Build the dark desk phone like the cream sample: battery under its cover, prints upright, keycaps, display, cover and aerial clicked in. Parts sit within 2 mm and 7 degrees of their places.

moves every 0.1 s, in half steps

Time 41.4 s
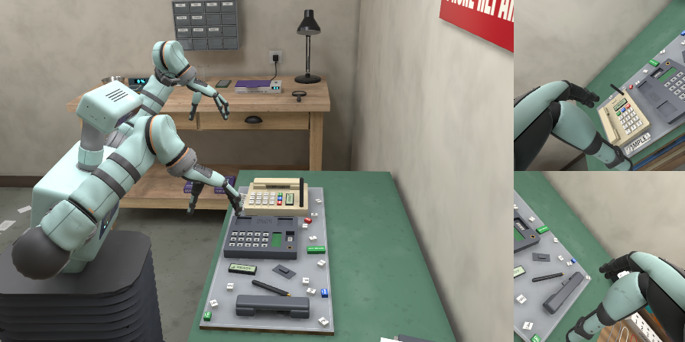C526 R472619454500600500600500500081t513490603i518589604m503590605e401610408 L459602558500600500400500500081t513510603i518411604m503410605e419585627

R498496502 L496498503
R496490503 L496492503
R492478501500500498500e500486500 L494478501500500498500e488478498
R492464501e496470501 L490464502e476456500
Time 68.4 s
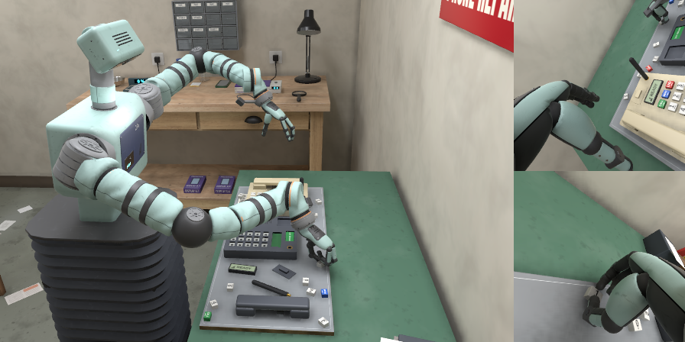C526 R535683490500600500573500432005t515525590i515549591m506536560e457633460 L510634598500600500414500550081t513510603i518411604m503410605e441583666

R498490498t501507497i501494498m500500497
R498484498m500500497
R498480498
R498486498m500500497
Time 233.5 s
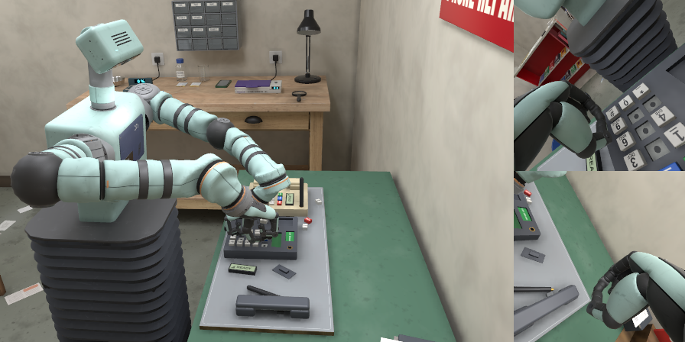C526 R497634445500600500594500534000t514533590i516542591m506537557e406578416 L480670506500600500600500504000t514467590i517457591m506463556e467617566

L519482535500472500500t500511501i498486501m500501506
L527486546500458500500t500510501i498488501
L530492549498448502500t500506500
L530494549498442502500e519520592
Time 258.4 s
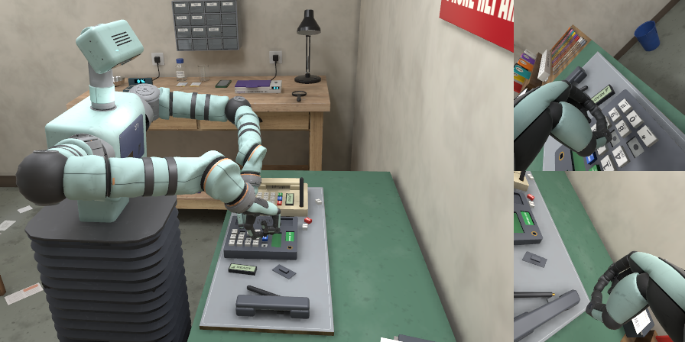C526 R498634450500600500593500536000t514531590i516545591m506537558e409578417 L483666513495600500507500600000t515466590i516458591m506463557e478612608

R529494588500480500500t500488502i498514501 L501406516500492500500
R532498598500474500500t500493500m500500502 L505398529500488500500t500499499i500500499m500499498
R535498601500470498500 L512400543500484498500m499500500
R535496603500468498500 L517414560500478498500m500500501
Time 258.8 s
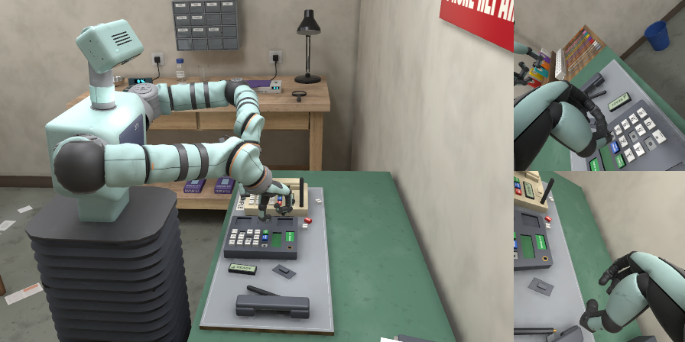C526 R506633470500600500585500553015t514520591i514559592m505537562e423576423 L485645519496600500497500600000t514466590i516457591m506463555e477598615

R533496602500466500500e578500547 L520430576500472500500m500500502
R533496600502464500500i500499500 L524452587500466500500
R533496602502464498500 L528474595500462500500
R533498600500464498500 L528488596502462500500
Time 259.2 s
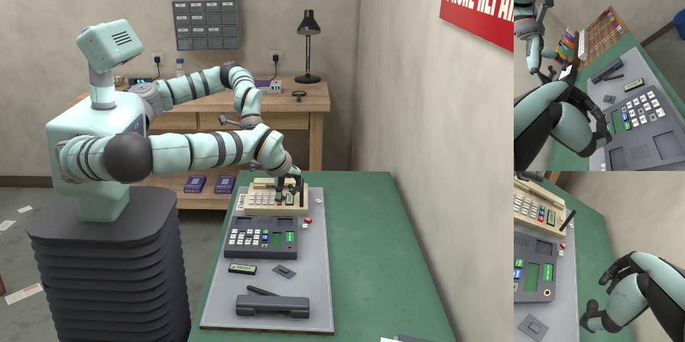C526 R513633489499600500570500572016t514520590i514559592m505537562e440578433 L490635535497600498476501597000t514466590i516457591m506463556e471589632

R532498598500462498500 L528494596502462498500
R532502598502462500500 L528498595502460498500
R532508596502464500500e569532585 L528500595502460500500
R531526592500468498500 L528498595502460500500
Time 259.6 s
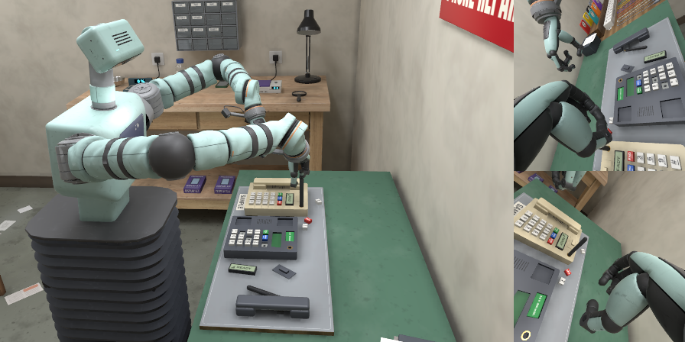C526 R522635514499600500543501590015t514520590i514558592m505537562e456584449 L497635558498600498445501583000t514466590i516457591m506463557e461586648

R530546586500470498500 L528496595502462498500
R523568571502474498500 L528496595504464497500i500502499
R518588554502480498500 L530498594504464499500e456490537
R513602536500484498500 L527498591502468500500e457492532
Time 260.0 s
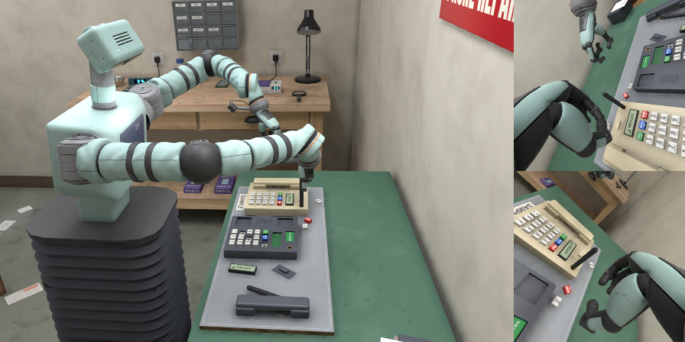C526 R528649530499600500524500597015t514520590i514558592m505537562e465598467 L505635580500600499423500564000t514466590i516457591m506463557e450584659

R508606523500488498500 L526496587502474500500e459494530
R502598512500494498500 L522496575502480500500
R501586504500496498500 L517496558502486500500
R498566500 L508496531
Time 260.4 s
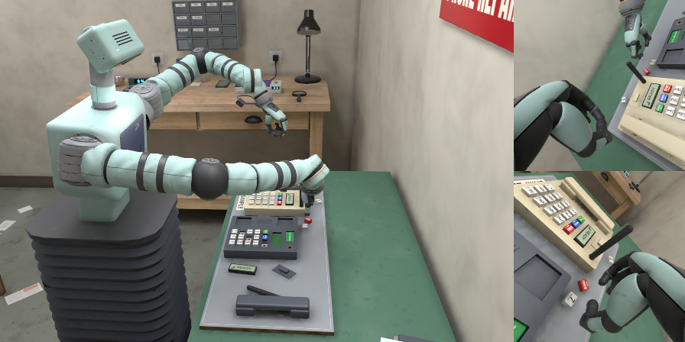C526 R530669534499600500517500599015t514520590i514558592m505537562e466613476 L510634595500600499415500552000t514466590i516457591m506463557e442583665

R498548498500498498500
R497524496
hold
hold
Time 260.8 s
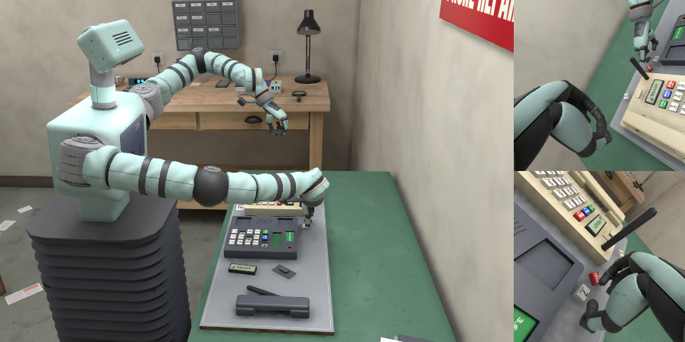C526 R530678534500600500516500599015t514520590i514558592m505537562e466617479 L510634598500600500414500551000t514466590i516457591m506463557e441583665

hold
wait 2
R495496495 L499498494
R495496493
L497496496
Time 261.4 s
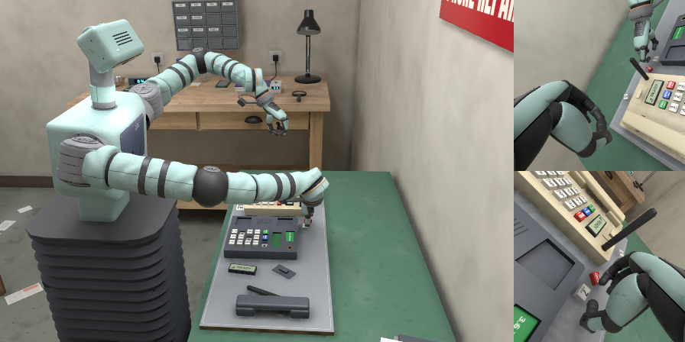C526 R530678534500600500516500599015t514520590i514558592m505537562e466617478 L511635598500600500414500551000t514466590i516457591m506463557e442583665

hold
hold
R492504501
R489510506500502500500
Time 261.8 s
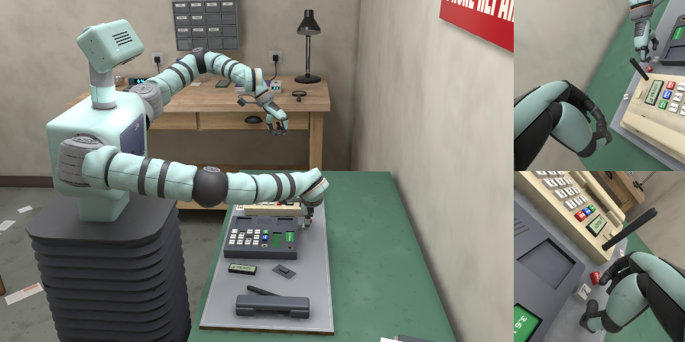C526 R529679534500600500516500599015t514520590i514558592m505537562e466617478 L510634598500600500414500551000t514466590i516457591m506463557e442583665

R489512506
R489512504
R492512501
R496510499
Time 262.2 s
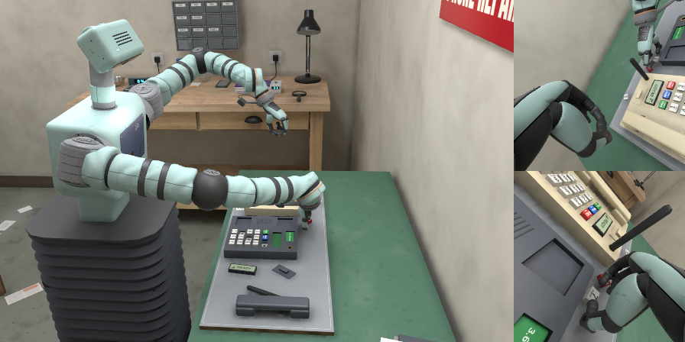C526 R528682536500600500517500599015t514520590i514558592m505537562e466619478 L511634598500600500414500551000t514466590i516457591m506463557e442583665

hold
hold
hold
Rt500505500i500495500
hold
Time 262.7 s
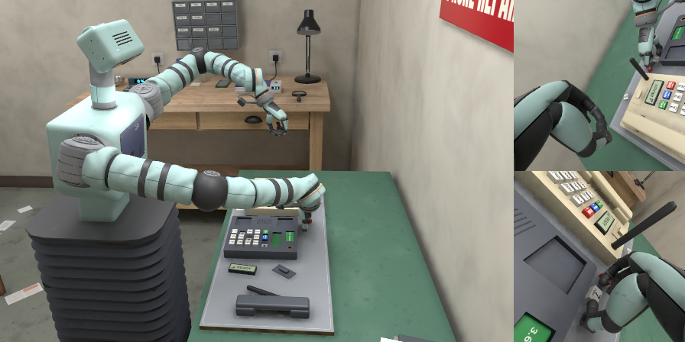C526 R528683536500600500517500599014t514520590i514558592m505537562e465620478 L511634598500600500414500551000t514466590i516457591m506463557e442583665

Ri500495500
Ri501494500
Rt501502500i501494500
Rt500497500i500499499
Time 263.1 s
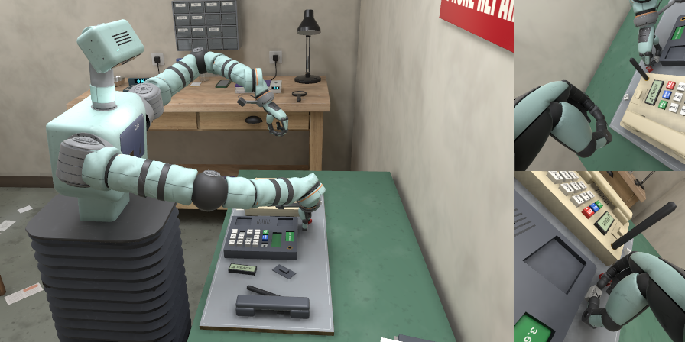C526 R528683536500600500517500599008t514524591i515552593m505537562e465620478 L511634598500600500414500551000t514466590i516457591m506463557e442583665

Rt500501499i500498498
Rt500504498i500496497m500500497
Rt500507498i501493497
hold
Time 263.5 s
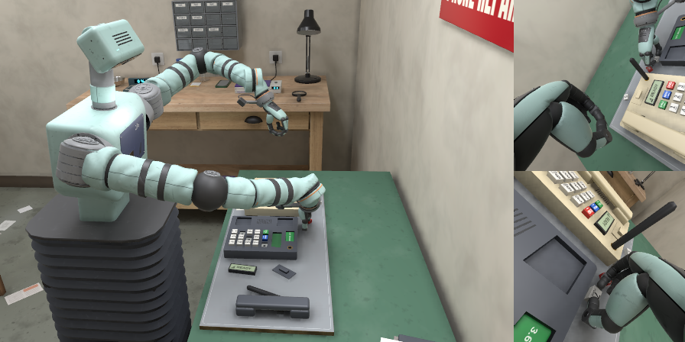C526 R528683535500600500517500599008t514524591i515552592m505537560e465620478 L511634598500600500414500551000t514466590i516457591m506463557e442583665

Rm500500497
R498494498t501506497
R498488498m500500497
R495480497
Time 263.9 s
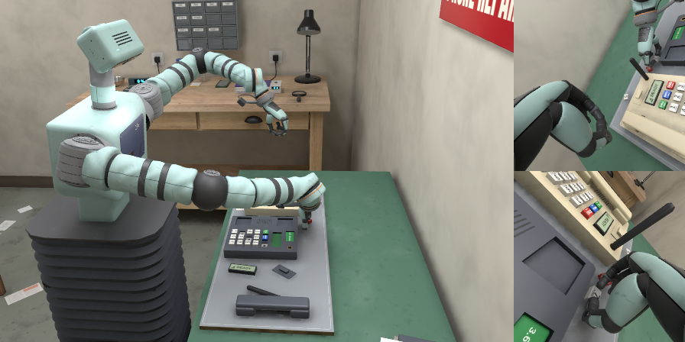C526 R528682536500600500517500599008t515524591i515552592m505537557e466619478 L511635598500600500414500551000t514466590i516457591m506463557e442583665

R495482497m500500498
hold
R498494498m500500498
hold
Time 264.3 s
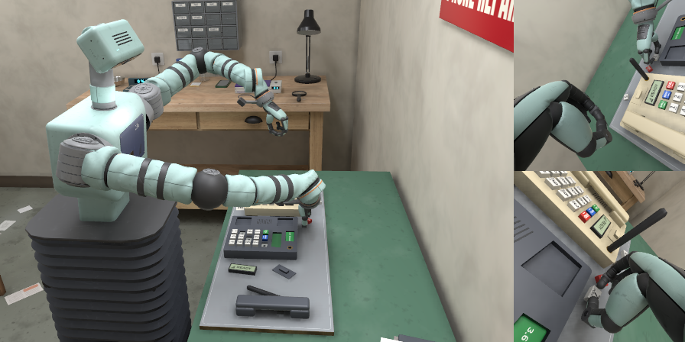C526 R528680535500600500517500599008t515524591i515552592m505537555e466618477 L510634598500600500414500551000t514466590i516457591m506463557e442583665

hold
R489472498t500506497m500501498
R479450494
R450450483500498500500
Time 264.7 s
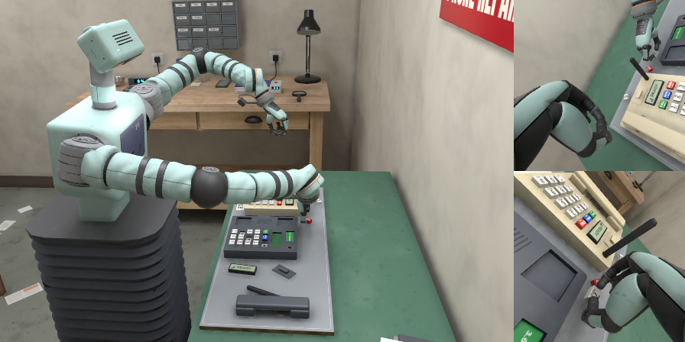C526 R526675535500600500517500599008t515524591i515552592m505538553e466614472 L511635598500600500414500551000t514466590i516457591m506463557e442583665

R417460471500496500500
R396474464502494500500e472462405
R385490462502494502500e466468413
R383498463501494504500e461474422
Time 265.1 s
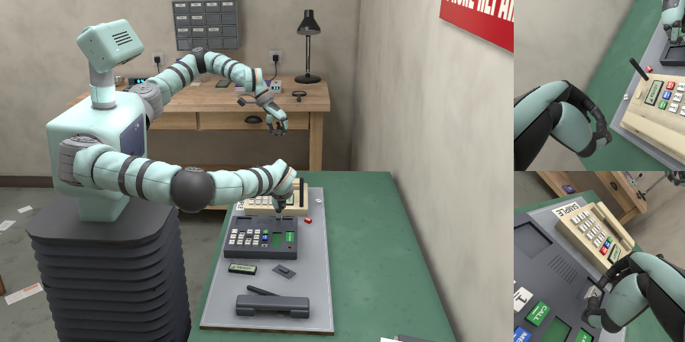C526 R509670529502600500514500599009t515524591i515552592m505538552e459605452 L510634598500600500414500551000t514466590i516457591m506463557e442583665

R388500464499494504500e461478434
R401502470500494502500e463482446
R418506475500496502500
R448518483
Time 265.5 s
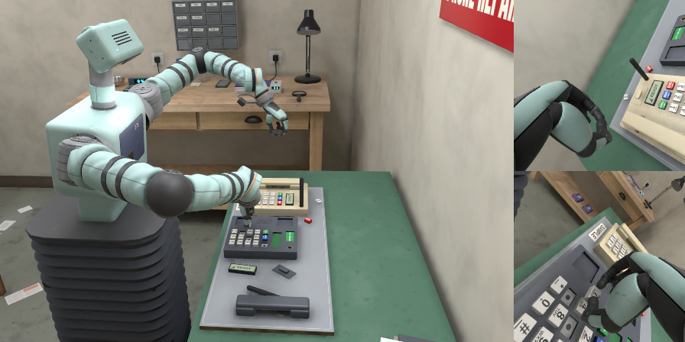C526 R484671522501600500510500600009t515524591i515552592m505538552e451600439 L510634598500600500414500551000t514466590i516457591m506463557e442583665

R476524492
R491516498
hold
hold
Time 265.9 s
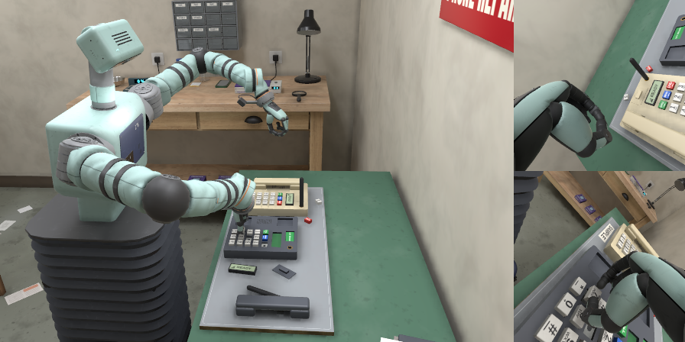C526 R482675521500600500510500600009t515524591i515552592m505538552e450602438 L511635597500600500414500551000t514466590i516457591m506463557e442583665

hold
R496498499
hold
R498500500
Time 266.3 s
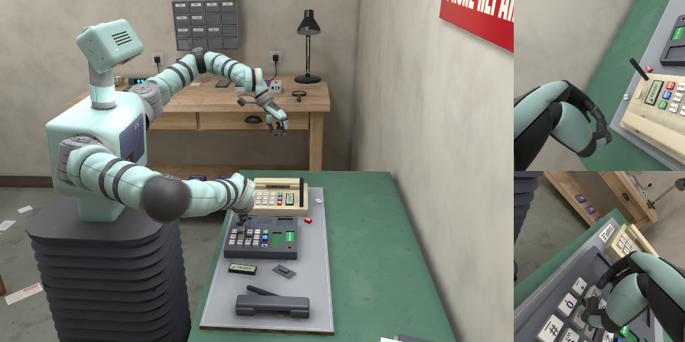C526 R481675521500600500510500600009t515524591i515552592m505538552e450602438 L510634598500600500414500551000t514466590i516457591m506463557e442583665

R500504500
R500506498
R498506498
hold
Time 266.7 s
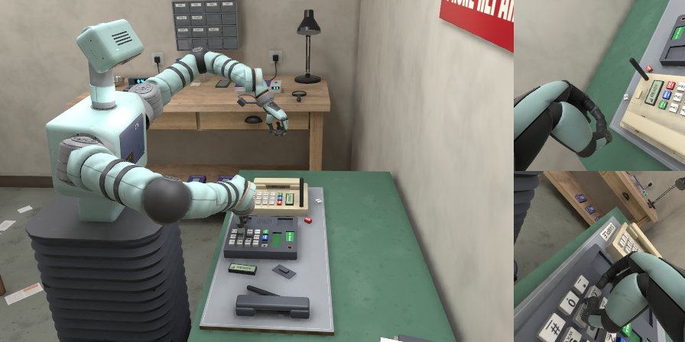C526 R482676521500600500510500600009t515524591i515552592m505538552e451603438 L511634598500600500414500551000t514466590i516457591m506463557e442583665

hold
hold
hold
Rt499504498i501494498
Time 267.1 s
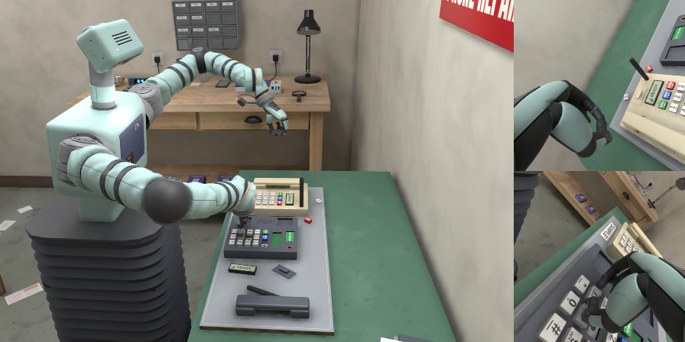C526 R482676521500600500510500600009t515524591i515552592m505538552e451603438 L511634598500600500414500551000t514466590i516457591m506463557e442583665

Rt500502499i501498499
Rt500499500i500501500
Rt500498500
Rt500497500i499502500
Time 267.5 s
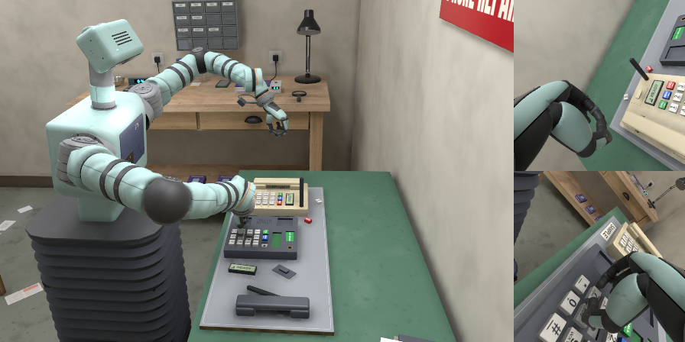C526 R482676521500600500510500600009t514523591i515552592m505538552e451603438 L510634598500600500414500551000t514466590i516457591m506463557e442583665

Rt500497500i499505500m500499502
R498498500t500499500m500500505
Rm500500506
Rm500500505
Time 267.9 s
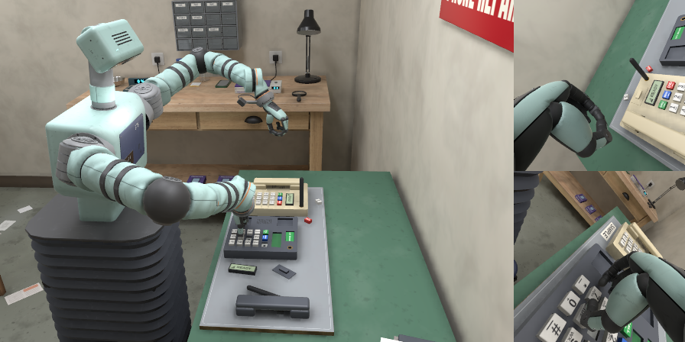C526 R482677521500600500510500600014t514521591i514557592m505537556e451604439 L510634598500600500414500551000t514466590i516457591m506463557e442583665

R498488498m500500505
R498478498m500499504
R504474499
R508476499
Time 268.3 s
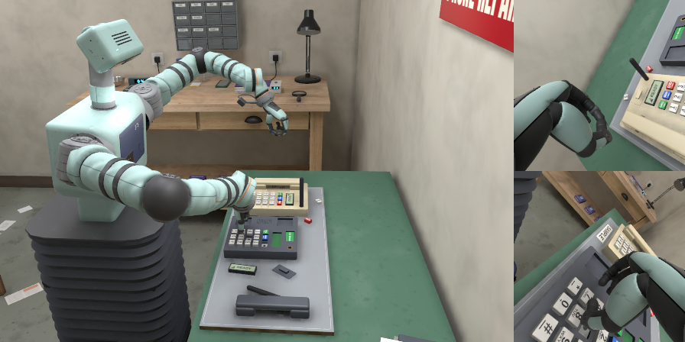C526 R483673521500600500510500600013t514521591i514557592m505536562e450602438 L510634597500600500414500551000t514466590i516457591m506463557e442583665

R506484499m500500501
hold
hold
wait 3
R498500500 Lt501498499
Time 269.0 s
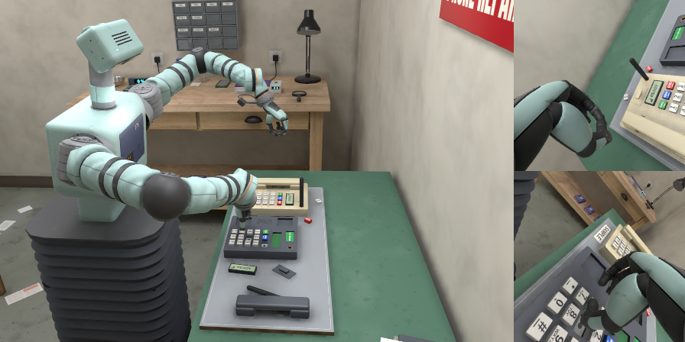C526 R483672521500600500510500600013t514521591i514557592m505536562e450601438 L510634597500600500414500551000t514466590i516457591m506463557e442583665

Ri500500499
hold
hold
R498502498t500505500i500495500
R496506499
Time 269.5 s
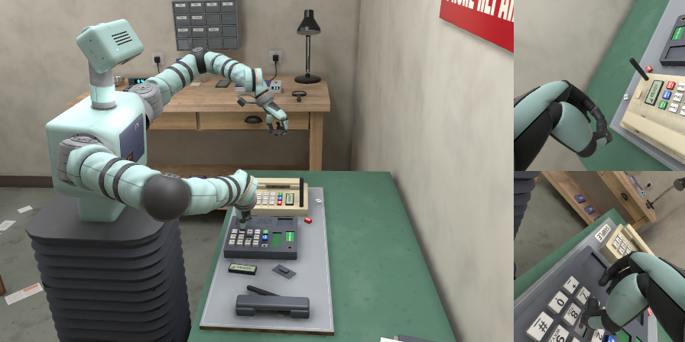C526 R483673521500600500510500600011t514523591i514555592m505536562e450602438 L510634598500600500414500551000t515466590i516457591m506463557e442583665

R494508499
R494508499i501495500
R494506499t500502500i500495500
R492506499i500495500
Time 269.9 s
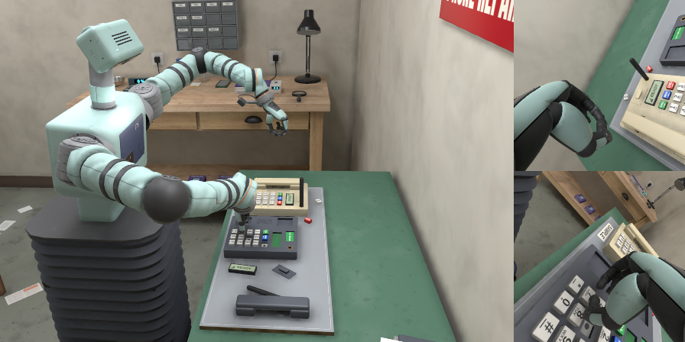C526 R482675521500600500510500600004t514527591i515550592m505536562e451603438 L511634598500600500414500551000t515466590i516457591m506463557e442583665

R494508499t500502500i500495500
R496508501t500502500i500495500
R498510500t500503500i500495500
R498514498t500504499i500495499 Lt500498499
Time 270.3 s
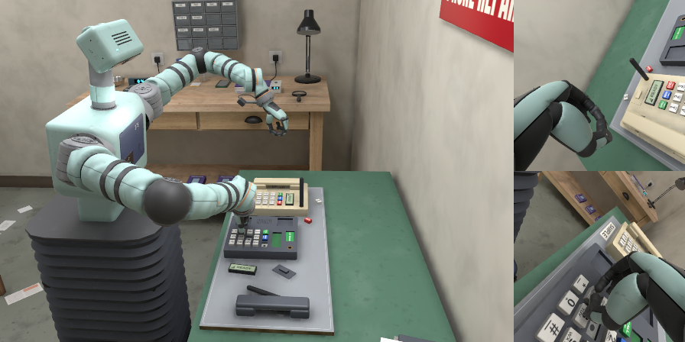C526 R482677521500600500510500600000t514530590i516544591m505536562e451604439 L510634598500600500414500551000t515466590i516457591m506463557e442583665

R498518498t500504500i500497500
R498520498t500503501
R497520496
R497518496
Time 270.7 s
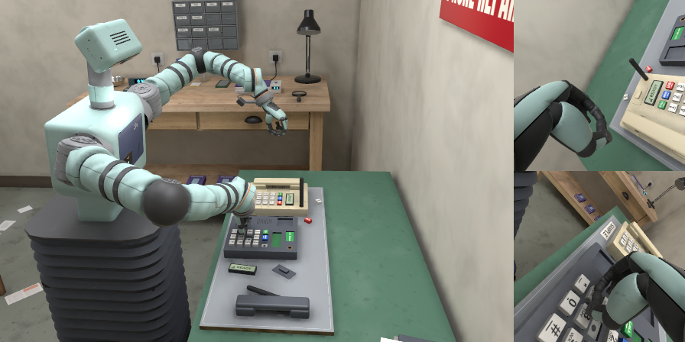C526 R482677521500600500510500600000t514532589i516542590m505536562e451605439 L510634598500600500414500551000t514466590i516457591m506463557e442583665

R497504496
R499488496t501503501
R504474497t501504501
R506462499t500500499
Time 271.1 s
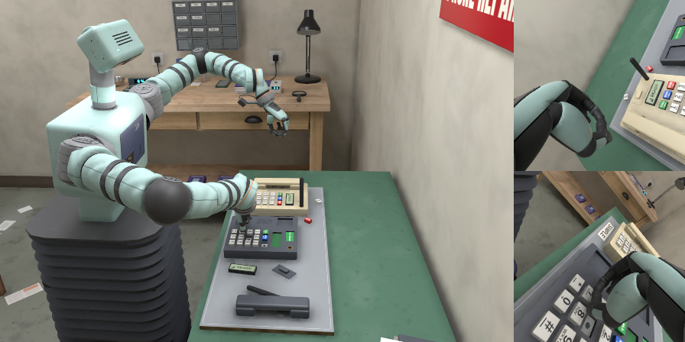C526 R483674521500600500510500600000t515534591i516543592m505536562e451603438 L511635597500600500414500551000t514466590i516457591m506463557e442583665

R502472500t501506496i501493496m500500499
Rt502512493i503488492m500500497
Rt503515490i503486489
Rm500500497
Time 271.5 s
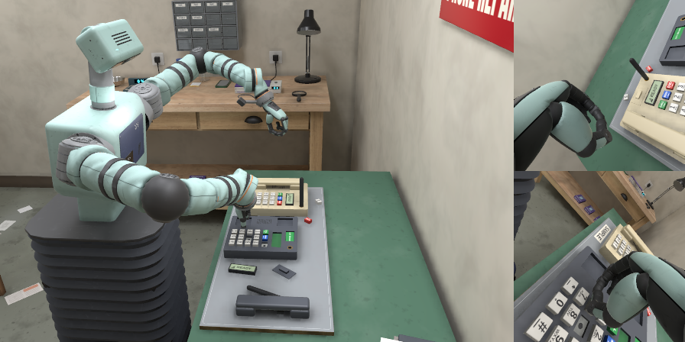C526 R483672521500600500510500600000t514534590i517541591m505537560e450602438 L510634598500600500414500551000t514466590i516457591m506463557e442583665

R502496500t503514491m500500498
R511484506500502500500t503508495i502494494m500500499e508490511
R525474512500506500500t501495500i499507499m500500502e513484518
R549476521500514500500t501487501i499516500m500500502e522490531
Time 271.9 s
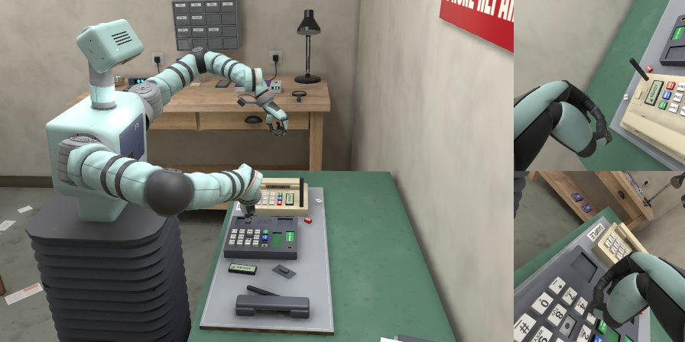C526 R486669522500600500512500599000t513535589i516542591m505537559e452600440 L510634597500600500414500551000t514466590i516457591m506463557e442583665

R571484532500520498500t500485503i498516501e530498543
R582490538500526498500t500489502m500500502e535500555
R587494539500532500500t500495500m500500502e536500562
R587496541502536498500t500499499
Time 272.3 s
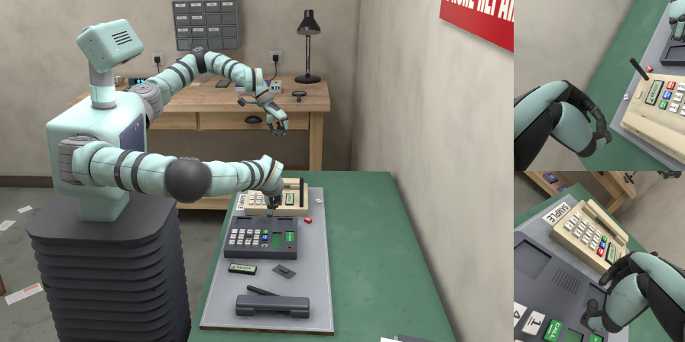C526 R507667531499600500534501594014t514521591i514558592m505536562e459599451 L511635598500600500414500551000t514466590i516457591m506463557e442583665

R587500539502536498500
R587506539500534498500
R584514537499532496500t500501500i500499500
R571526532501526496500
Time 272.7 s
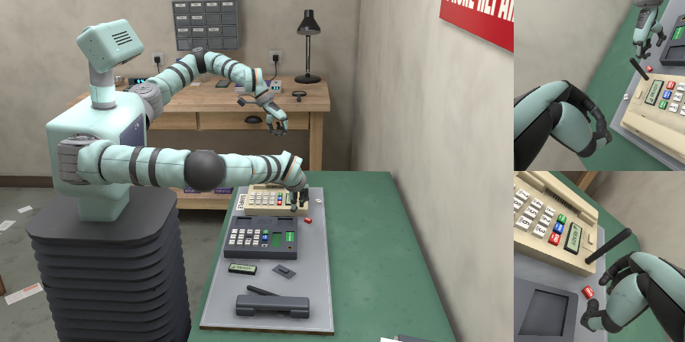C526 R526670539499600500555501583014t514521590i514558592m505537562e465602468 L511634598500600500414500551000t514466590i516457591m506463557e442583665

R553536525502518498500
R533538512500510498500
R515534503500506498500
R504520499
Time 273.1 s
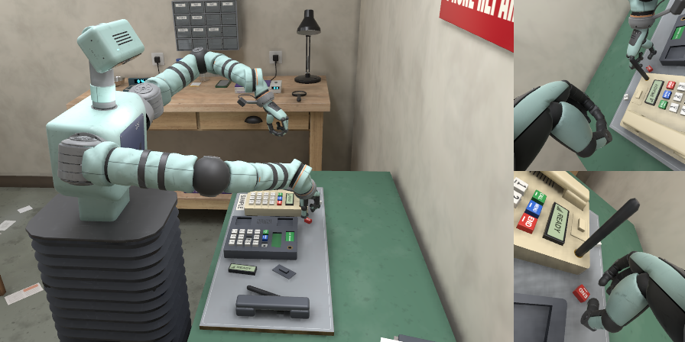C526 R532678542499600500561501579013t514522590i514557592m505537562e467610477 L511634598500600500414500551000t514466590i516457591m506463557e442583665

Lt501499499
R496498499
hold
R496498499 Li501502500
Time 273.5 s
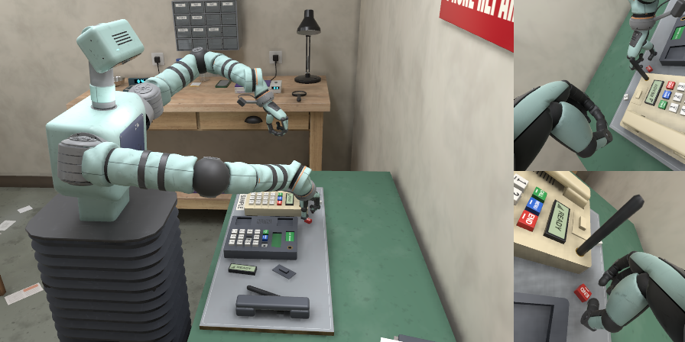C526 R532679542500600500561500579013t514522590i514557592m505537562e467611478 L510634598500600500414500551000t515467590i516457591m506463557e442583665

R494504503
R493510507e501502514
R492512510e501504514
R493510507500502498500
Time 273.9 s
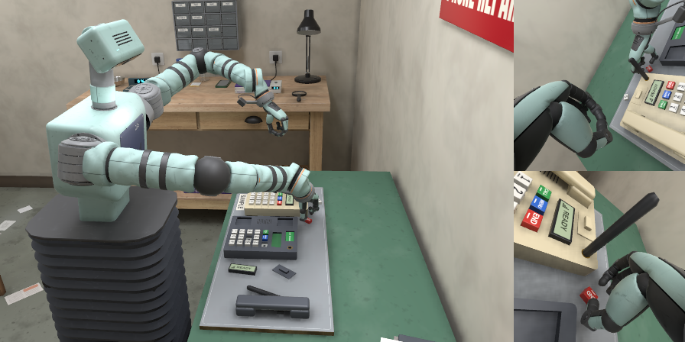C526 R531681544500600500561500579013t514522590i514557592m505537562e467611480 L511635598500600500414500551000t515467590i517457591m506463557e442583665

R494510503
R496510499
hold
hold
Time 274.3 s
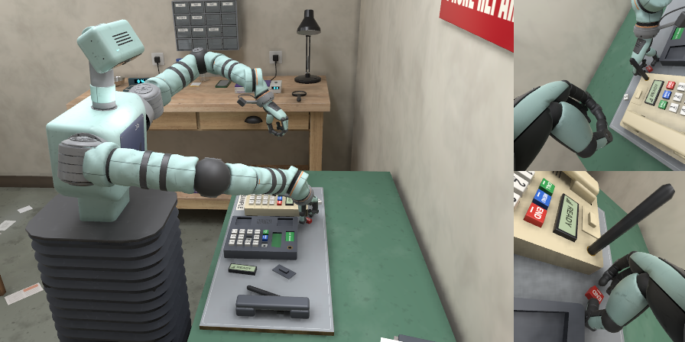C526 R531683545500600500562500579013t514522590i514557592m505537562e467612480 L511634598500600500414500551000t515467590i517457591m506463557e442583665

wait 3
R496496499
hold
hold
Rt500502500i500497500
Rt501504500i501495500
hold
Rt501503500i501495500
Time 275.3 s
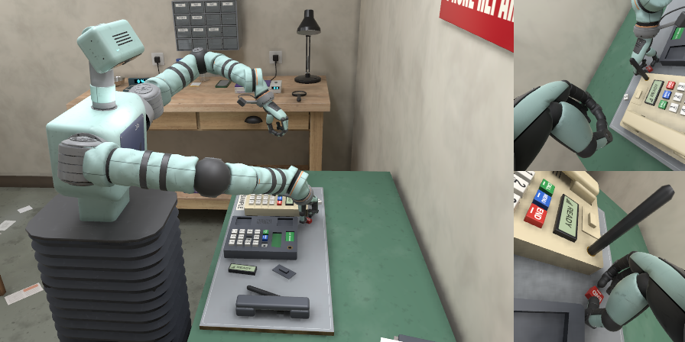C526 R531683545500600500562500579008t514525591i515554592m505537562e467612480 L511634598500600500414500551000t515467590i517457591m506463557e442583665

Rt500502500i500495500
Rt500502500i500495500
Rt500502500i500495500
Rt500500499i500499499
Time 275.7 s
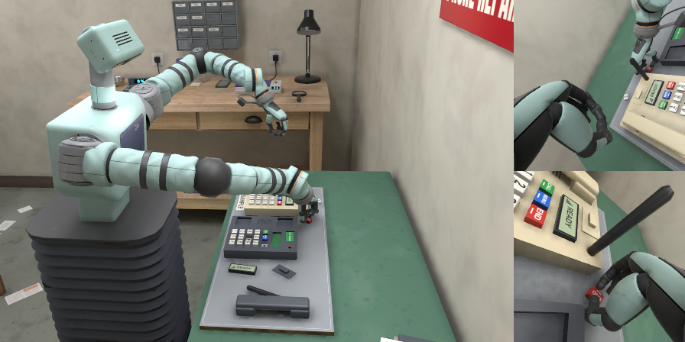C526 R531683545500600500562500579005t515526591i515550592m505537562e467612480 L510634598500600500414500551000t515467590i517457591m506463557e442583665

Rt500502498i501497498m500500498
Rt500505497i501495496m500500497
R498496498t501504498i501496498
R496492499t501506498i501494498m500500497
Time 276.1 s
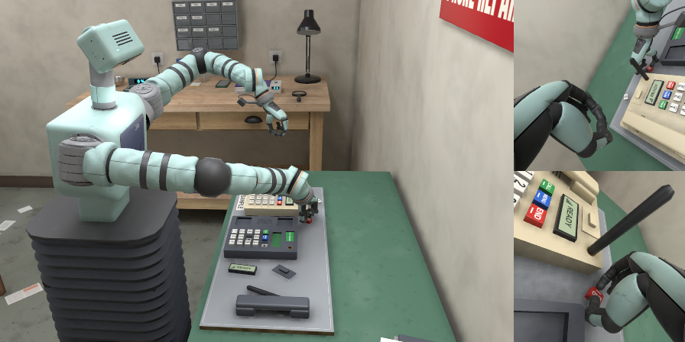C526 R531683545500600500562500579005t514526590i515549591m505537560e467612480 L511634598500600500414500551000t515467590i517457591m506463557e442583665

R496488499m500500497
R498484498t501507497
R498480498i501494497m500500497
hold
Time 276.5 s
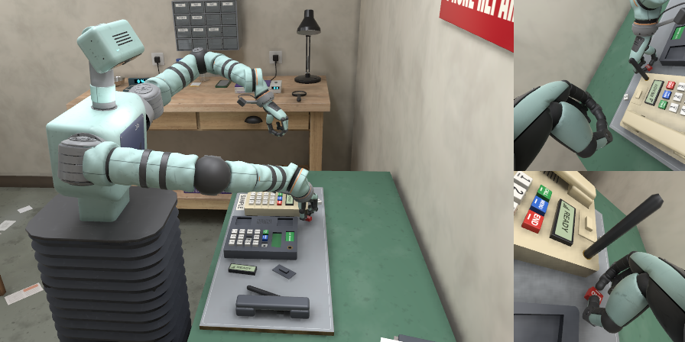C526 R531681545500600500562500579005t515526591i516549592m505537557e467610480 L511634598500600500414500551000t515467590i517457591m506463557e442583665

R495492497
Rm500500498 Lt500498500
hold
R496494499500498500500
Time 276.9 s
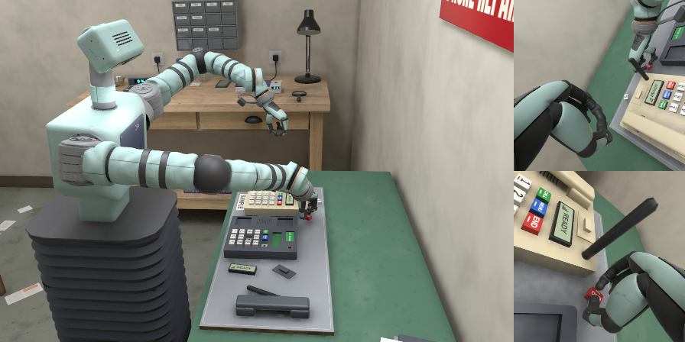C526 R531680544500600500562500579005t515526591i516549592m505537554e467610479 L511634598500600500414500551000t515467590i517457591m506463557e442583665

R493478495500492500500m500501499 Lt500498499
R488464488500484500500
R477462476500470500500
R469466465502456502500
